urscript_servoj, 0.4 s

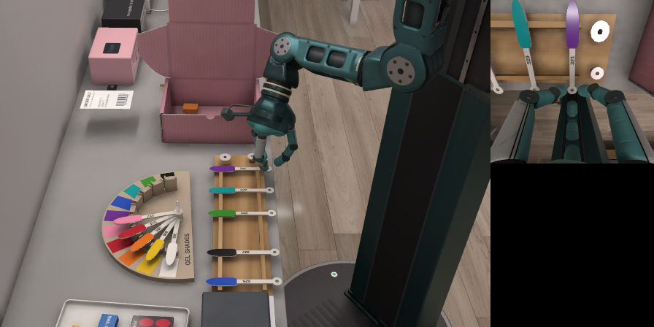R joints 74 -11 92 39 -89 77, 207 -184 46, 0 0 -100, -90 -44 0, 22, tips 0 -19 153, 17 10 152, -17 10 153. Torso joints 839. Base. Camera 869 624 897, -46 -62 -64, -82 58 3
servoj([1.2841, -0.1867, 1.6029, 0.6858, -1.5608, 1.3382])
rq_move(216)
set_thumb([0.000, -0.019, 0.153])
set_index([0.017, 0.010, 0.152])
set_middle([-0.017, 0.010, 0.153])
set_torso([0.839])
set_base([0.000, 0.000, 0.0000])

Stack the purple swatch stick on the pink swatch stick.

servoj([1.2846, -0.1748, 1.5357, 0.6870, -1.5183, 1.3029])
set_base([0.000, 0.000, 0.0001])
